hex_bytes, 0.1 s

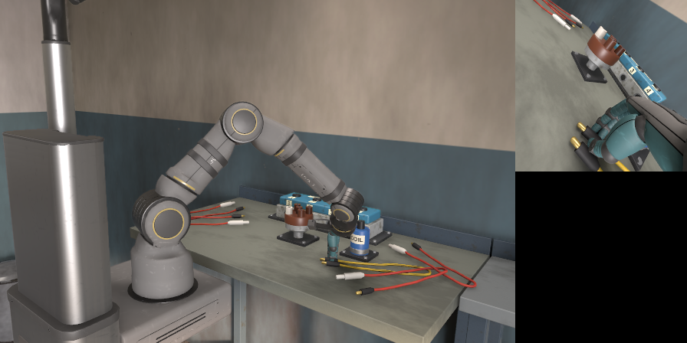R 206 448 1082, -6 100 7, 15 -6 99, 9, tips 13 28 103, 18 50 105, 3 50 105. Base. Camera 463, 0 19 98, 100 -1 0

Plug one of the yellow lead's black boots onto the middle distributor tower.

800800800800800800E728078427F17FA7C57F5800800800800800800
